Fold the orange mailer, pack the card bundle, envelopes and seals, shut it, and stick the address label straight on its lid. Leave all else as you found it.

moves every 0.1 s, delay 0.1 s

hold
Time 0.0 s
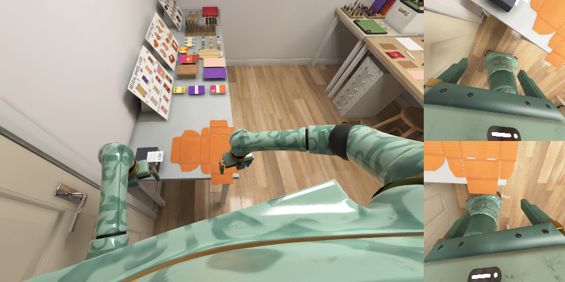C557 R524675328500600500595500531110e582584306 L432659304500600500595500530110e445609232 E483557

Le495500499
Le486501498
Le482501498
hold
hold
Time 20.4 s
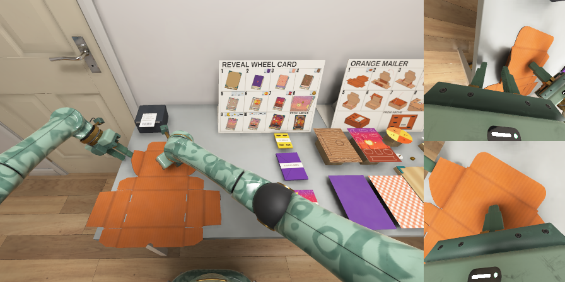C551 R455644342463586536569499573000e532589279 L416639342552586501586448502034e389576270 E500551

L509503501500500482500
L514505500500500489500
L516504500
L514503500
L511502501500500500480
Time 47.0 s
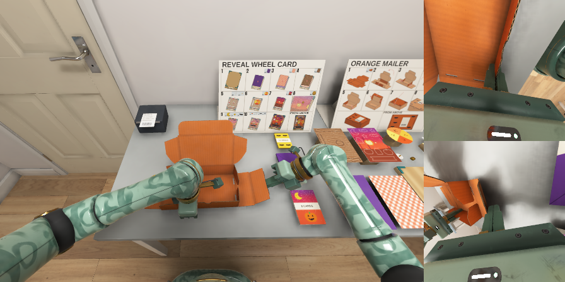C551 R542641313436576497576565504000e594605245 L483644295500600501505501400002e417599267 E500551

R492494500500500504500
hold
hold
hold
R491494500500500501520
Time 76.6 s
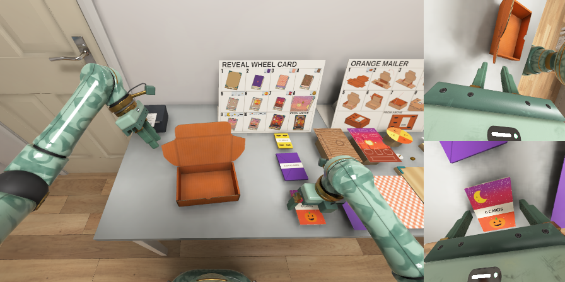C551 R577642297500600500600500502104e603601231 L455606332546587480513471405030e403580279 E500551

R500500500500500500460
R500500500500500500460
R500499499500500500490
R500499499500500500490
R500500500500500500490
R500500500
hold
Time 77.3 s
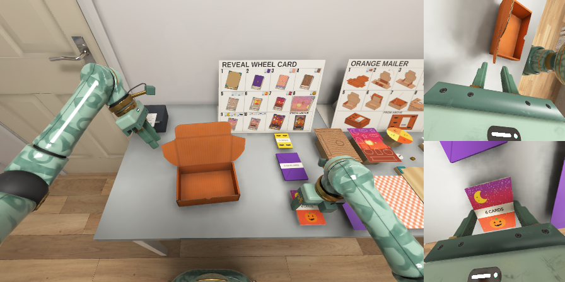C551 R577643297500600499600500502079e604601231 L455606332546587480513471405030e403580279 E500551

hold
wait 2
R500487500
R498475500500499500500
R493472499500493500500
R488477497500487500500
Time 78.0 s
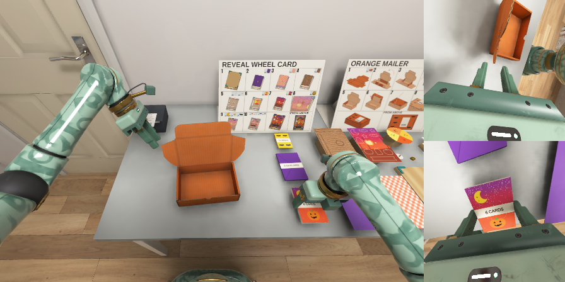C551 R576636297500600500600500504079e607599233 L455606332546587480513471405030e403580279 E500551

R484483496500483501500e514487514
R483488496500482501500e510489514
R483491496500482501500e508491514
R483491496500482500500e507491515
R483491496500481500500
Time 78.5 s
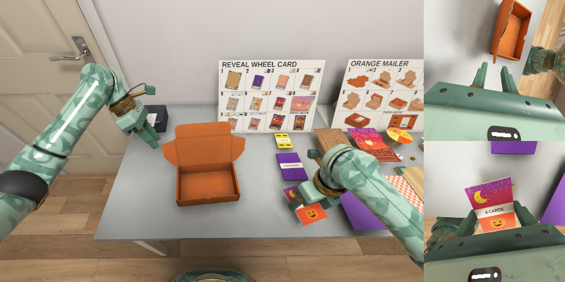C551 R568629295500600500594500534079e613593240 L455606332546587480513471405030e403580279 E500551

R483491496500482500500
R483492496500482501500e500495515
R483491496500482501500e502493517
R483491496499481501500e500494517
R483491496500482500500e498494518
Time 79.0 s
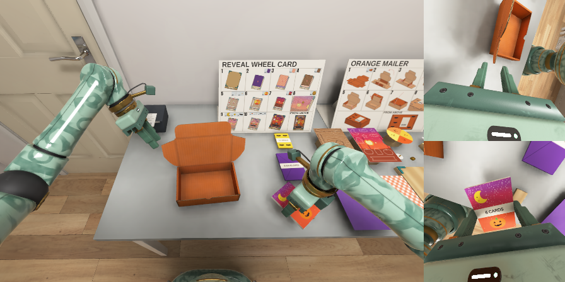C551 R559625293500600500578500563079e614590248 L455606332546587480513471405030e403580279 E500551

R481492498500482500500e497493521
R478493500500482500500e496493525
R472494504500482501500e488495530
R466496509500482501500e480498535
R459499515500482501500e470500538
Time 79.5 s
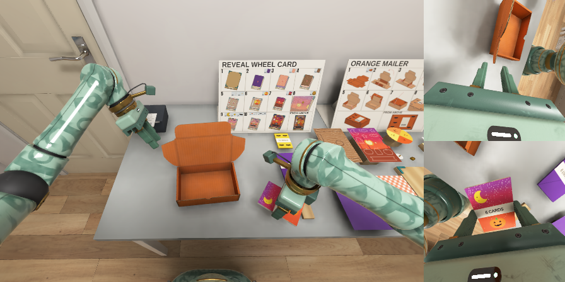C551 R547621293500600500553500585079e611587261 L455606332546587480513471405030e403580279 E500551

R454501519500482500500e464500539
R452501521500482500500e459500536
R451501522500482501500
R451501522501483501500e455502525
R451502522501483501500e455499523
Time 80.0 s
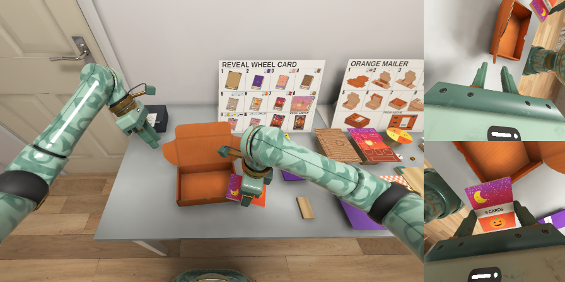C551 R523622303501600499523501597079e591587279 L455606332546587480513471405030e403580279 E500551

R450502522501482501500e452501518
R452502521501483501500e450504511
R456501519501485501500e453504505
R464501516501487501500
R478500509
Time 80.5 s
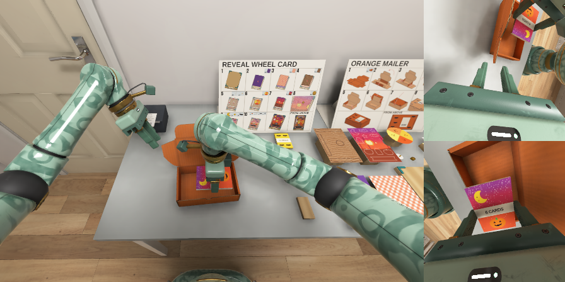C551 R499623313501600499493501600079e566586288 L455606332546587480513471405030e403580279 E500551

R492500503
R499500500500500501500
hold
hold
R500510500
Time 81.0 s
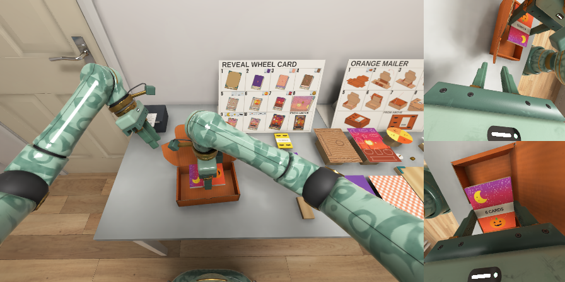C551 R495624315500600499488501599079e560587288 L455606332546587480513471405030e403580279 E500551

R501521499
R501530498
R500533498
R500531499
R500527499
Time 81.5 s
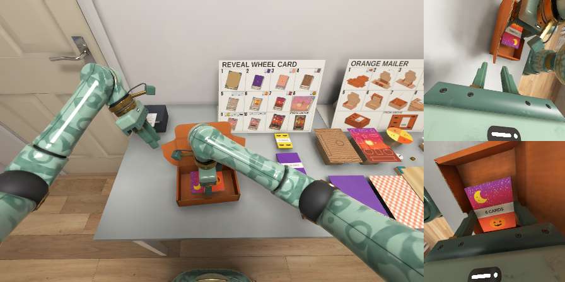C551 R495637314501600499489501599079e558592282 L455606332546587480513471405030e403580279 E500551

R500521499501500501500
R500516499501500501510
R501509499
hold
hold
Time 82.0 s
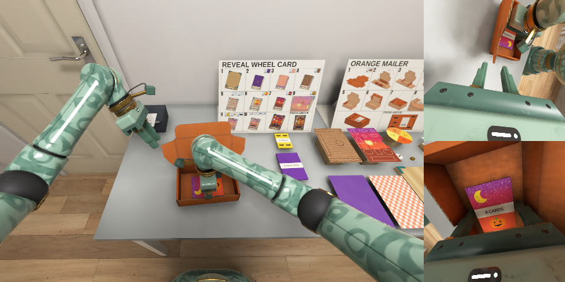C551 R495645314500600500489500599088e558596279 L455606332546587480513472405030e403580280 E500551

hold
hold
R500487500e498499501
R500472500
R500458500
R504455500500501499500
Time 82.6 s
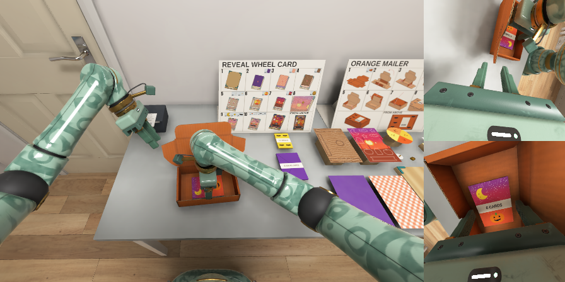C551 R495638314499600500489500599089e558595279 L455606332546587480513471405030e403580279 E500551

R515467503499508499500
R527484506499514500504
R533495508499518500500
R534499508500519500500
R533501508500519499500e526500495
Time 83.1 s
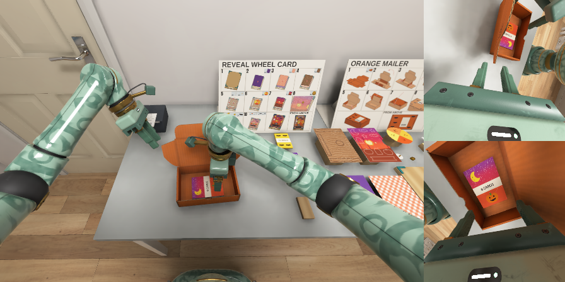C551 R506627317499600500509500600093e567589285 L455606332546587480513471405030e403580279 E500551

R532501507499519499503e523500494
R532501507499519500500
R532501507500519500500
R531502506500518499500
R530501506500518499503
